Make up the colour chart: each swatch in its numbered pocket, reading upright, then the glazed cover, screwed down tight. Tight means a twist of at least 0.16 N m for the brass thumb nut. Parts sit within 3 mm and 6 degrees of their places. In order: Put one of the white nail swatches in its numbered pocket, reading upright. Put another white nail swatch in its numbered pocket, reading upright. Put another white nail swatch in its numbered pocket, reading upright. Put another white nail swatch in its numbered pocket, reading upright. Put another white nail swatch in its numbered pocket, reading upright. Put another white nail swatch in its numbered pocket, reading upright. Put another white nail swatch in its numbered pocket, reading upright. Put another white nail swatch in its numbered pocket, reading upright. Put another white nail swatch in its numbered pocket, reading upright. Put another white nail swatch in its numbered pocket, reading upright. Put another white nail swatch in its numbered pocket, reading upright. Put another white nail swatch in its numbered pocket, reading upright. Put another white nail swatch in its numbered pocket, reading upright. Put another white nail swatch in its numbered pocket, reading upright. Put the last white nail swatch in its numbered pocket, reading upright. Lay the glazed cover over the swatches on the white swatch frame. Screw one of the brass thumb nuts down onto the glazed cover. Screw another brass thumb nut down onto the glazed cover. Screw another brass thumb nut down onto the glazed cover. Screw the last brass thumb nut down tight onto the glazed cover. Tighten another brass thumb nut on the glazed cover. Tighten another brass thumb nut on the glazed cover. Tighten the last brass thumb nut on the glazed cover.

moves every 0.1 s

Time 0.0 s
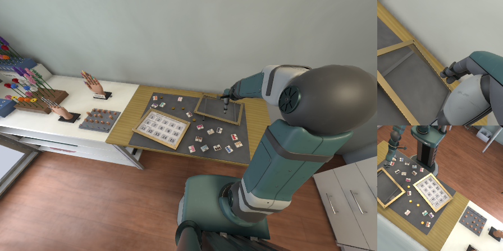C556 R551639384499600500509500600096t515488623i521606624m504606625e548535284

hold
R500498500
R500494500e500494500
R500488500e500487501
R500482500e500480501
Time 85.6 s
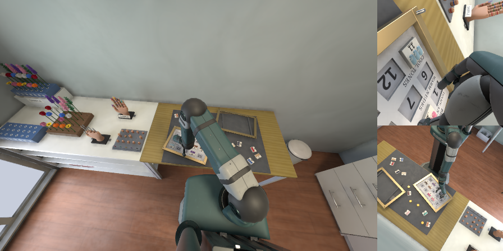C556 R484727371522588542412500547036t515512624i515582626m506543574e503592328

R565500531501515500500
R565500531501515499500
R566500532501515499500
R566500532501515499500
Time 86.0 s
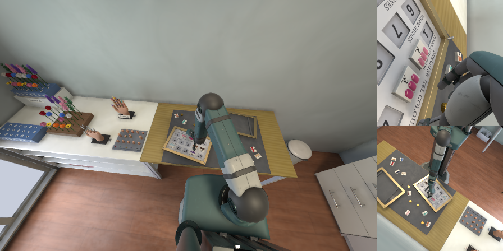C556 R510727383531587537424500564036t515512624i515582626m506543574e519592336

R566500532501514499500
R565500531501513499500
R563500530501513499500
R555506525501511499500
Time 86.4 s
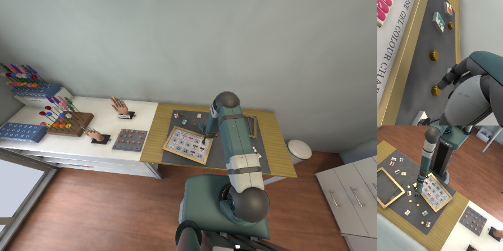C556 R535728396539587531437500578036t515512624i515582626m506543574e536594340

R543512520501508499500
R525516511501504499500
R511514505
R504509501
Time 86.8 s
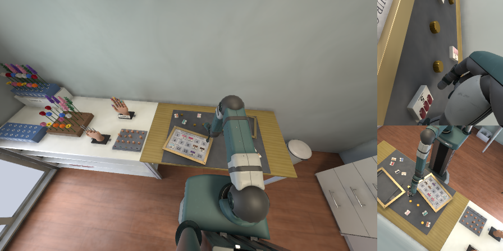C556 R544733400541586530441500581036t515512624i515582626m506543574e543600342

R501503500500500500500
hold
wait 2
R500506500t500506500i500495500
R501512500500501501500i500490500
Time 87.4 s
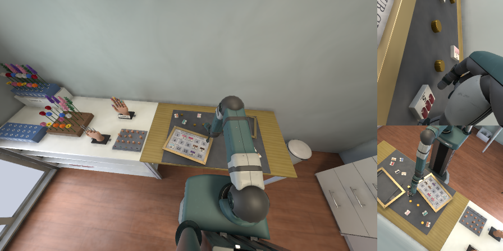C556 R544734400541586530441500581035t515512624i515582626m506543574e543602342

R501510500i500495500
R500504500t500504500i500495500
Rt500503500
Rt500503500
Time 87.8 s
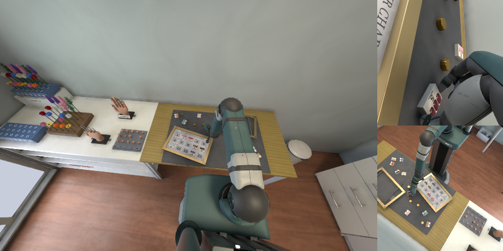C556 R545737400541586530442499582026t515518624i515575626m506543574e543604343

R500497500t500501500i500496499
R499495499t500505499i501492498m500500498
R494495497500498500500t500507499i501491498m500500497
R488498493499497500500t501509499m500500497
